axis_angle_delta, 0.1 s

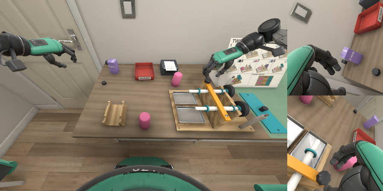R 519 -358 171, 1 0 -100, 3 100 0, 41, tips 15 19 124, 24 75 126, 6 75 126, -10 40 66, -21 40 59. L 520 349 242, 41 7 -91, -68 69 -25, 32, tips 15 -23 124, 23 -70 125, 6 -70 125, -10 -40 66, -22 -39 59. Base. Head 0 46. Camera 123 0 495, 62 0 -78, 0 -100 0

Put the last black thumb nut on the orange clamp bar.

right position: 0.0 0.0 0.5; rotation: -0.06 0.97 -0.25 0.1; gripper: 4.1; thumb: 0.0 0.0 0.0; index: 0.0 -0.1 -0.1; middle: 0.0 0.0 0.0; ring: 0.0 0.0 0.0; little: 0.0 -0.1 0.1
left position: 0.0 0.0 0.0; gripper: 3.2; thumb: 0.0 0.0 0.0; index: 0.0 0.0 0.0; middle: 0.0 0.1 0.0; ring: 0.0 0.0 0.0; little: 0.0 0.0 0.0
base: 0.0 0.0 0.0
